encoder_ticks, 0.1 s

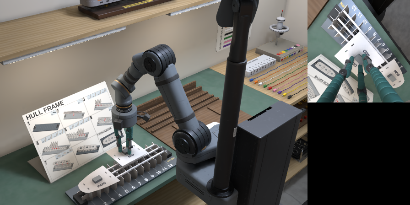R joints -77 68 24 118 -12 44 -92, 413 203 115, 0 0 -100, -100 0 0, 31. Torso joints 809. Base. Camera -621 943 1125, 64 -55 -53, -65 -76 1
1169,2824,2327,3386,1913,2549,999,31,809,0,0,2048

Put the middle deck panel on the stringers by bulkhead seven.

1157,2792,2353,3357,1920,2546,1037,27,809,0,0,2048
